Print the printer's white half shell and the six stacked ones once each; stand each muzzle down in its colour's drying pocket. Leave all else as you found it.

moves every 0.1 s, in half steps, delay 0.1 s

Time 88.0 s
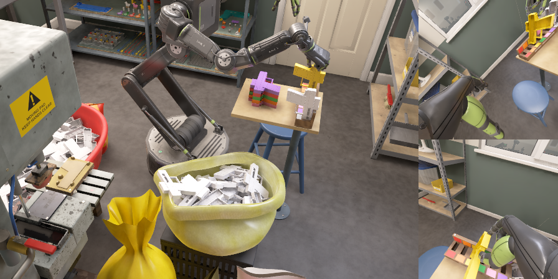C540 R627693600510590542596502474024t515520624i514574625m506545562r490543556l478542551e530684585 L608680715500600500412499548096t515512623i521394624m504394625r487393622l472396602e565660794

hold
hold
hold
R499502498502500500500
R500506498502502500500
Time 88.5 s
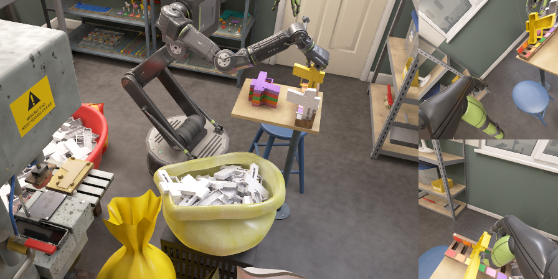C540 R626693600510590542596502473024t515520624i514574625m506545562r490543556l478542551e530684585 L608680715500600500412499548096t515512623i521394624m504394625r487393622l472396602e565660794

R502506499502502500500
R500506498502500500500
R499504496502500499500
R497502495
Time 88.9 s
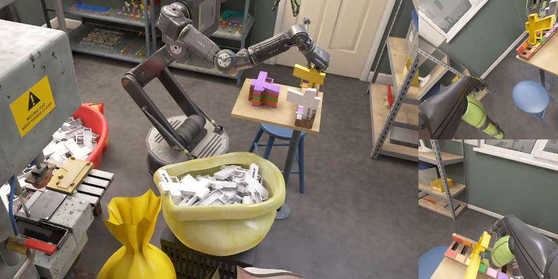C540 R627695600510590543596503473024t515520624i514574625m506545562r490543556l478542551e530685585 L608680715500600500412499548096t515512623i521394624m504394625r487393622l472396602e565660794

R497500495
R497500495
R495502495
R495502495
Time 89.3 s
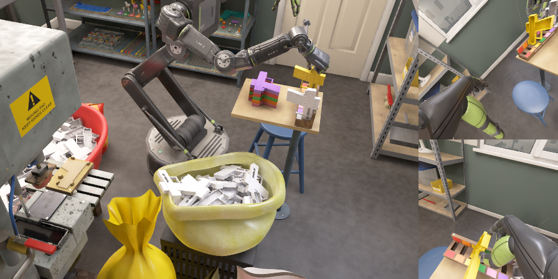C540 R627696599510589544596502473024t515520624i514574625m506545562r490543556l478542551e529686585 L608680715500600500412499548096t515512623i521394624m504394625r487393622l472396602e565660794

R495500495
R496500493
R495500495
R497502497
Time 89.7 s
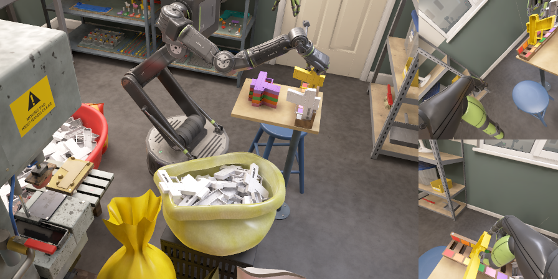C540 R627696598510589544596502473024t515520624i514574625m506545562r490543556l478542551e529686584 L608680715500600500412499548096t515512623i521394624m504394625r487393622l472396602e565660794

R498500501498500501500
R499500506495500503500
R501496511494500501500
R501496513494500501500
